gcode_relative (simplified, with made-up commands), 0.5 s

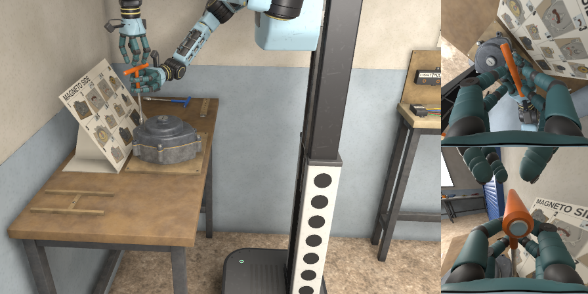R 518 -47 1091, 45 89 1, 89 -45 -1, 0, tips 18 -8 130, 19 5 131, -19 8 130, -19 -5 130. L 511 -58 1173, 0 0 -100, 73 -68 0, 23, tips 18 19 131, 19 -20 131, -19 -20 131, -19 20 131. Base. Camera 157 1165 1520, 5 -88 -47, -100 -6 0

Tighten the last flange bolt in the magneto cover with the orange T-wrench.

T2 G91 G1 X1.1 Y0.4 Z-21.2 A-0.1 B-0.3 C15.1 S21.3
T2 M100 (thumb) 0.0 -2.0 0.0
T2 M100 (index) 0.0 1.9 0.0
T2 M100 (middle) 0.0 2.1 0.0
T2 M100 (ring) 0.0 -1.5 0.3
